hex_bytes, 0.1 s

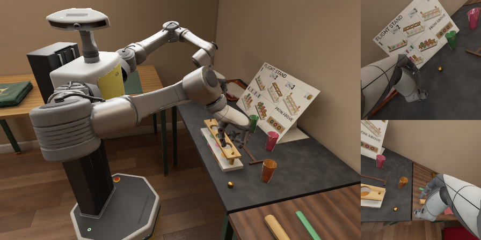R 166 438 547, 0 100 0, 98 0 -18, 19, tips 14 26 134, 16 76 135, 7 47 80, -11 44 71. L 214 547 1124, 0 100 0, -100 0 -6, 25, tips 14 -22 134, 16 -80 136, 7 -47 80, -11 -43 71. Base. Camera 670, 0 54 84, 100 0 0

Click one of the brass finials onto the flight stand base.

800800800800800800CF880080080080080080080080080080080080081C7E8813800800800C28800800800800800800800800800800800800800800800
